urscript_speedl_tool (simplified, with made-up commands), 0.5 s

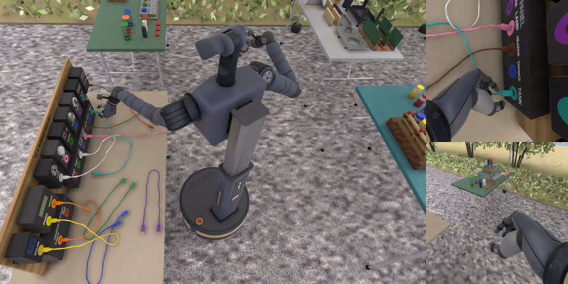R 199 941 1292, -51 85 -15, -28 0 96, 13, tips 15 27 124, 16 67 126, 6 43 74, -10 40 66, -22 39 60. L -623 1205 1028, -78 48 40, -9 -72 69, 13, tips 15 -27 125, 15 -67 126, 6 -43 72, -10 -41 62, -21 -39 57. Base. Camera 2057, 5 82 56, 100 -6 0

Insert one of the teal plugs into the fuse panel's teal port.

right: speedl(in_tool([0.000, 0.000, 0.000, 0.00, 0.00, 0.00]), a=5)
right: rq_move(221)
right: set_thumb([0.000, 0.000, 0.000])
right: set_index([0.000, 0.000, 0.000])
right: set_middle([0.000, 0.000, 0.000])
right: set_ring([0.000, 0.000, 0.000])
right: set_little([0.000, 0.000, 0.000])
left: speedl(in_tool([-0.002, -0.001, -0.006, -0.04, 0.03, 0.03]), a=5)
left: rq_move(225)
left: set_thumb([0.000, 0.000, 0.000])
left: set_index([0.000, 0.000, 0.000])
left: set_middle([0.000, 0.001, 0.004])
left: set_ring([0.000, 0.000, 0.007])
left: set_little([-0.001, 0.001, 0.004])
set_base([0.000, 0.000, 0.000])
